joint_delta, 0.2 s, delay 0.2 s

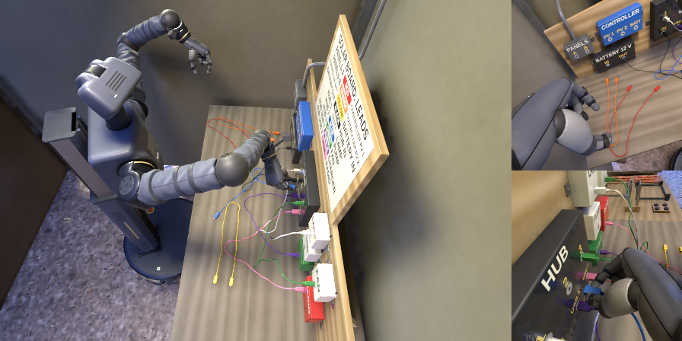R joints 120 21 -135 96 -99 96 14, 595 -271 191, 59 -27 -76, -42 -91 0, 0, tips 16 36 124, 16 59 126, 6 45 63, -10 43 56, -22 42 51. L joints 135 85 -93 123 -69 82 -146, 385 291 361, -6 -25 -97, -97 26 -1, 24, tips 16 -20 125, 15 -74 126, 6 -43 74, -10 -40 66, -22 -39 59. Torso joints 643. Base. Camera 246 -743 1116, 22 52 -83, 95 -32 5

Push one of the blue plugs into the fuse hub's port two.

R497503501497494498498499t501517494i503481493m500499500r500500500l500500500 L500499500499500500500501t500500500i500500500m500500500r500500500l500500500
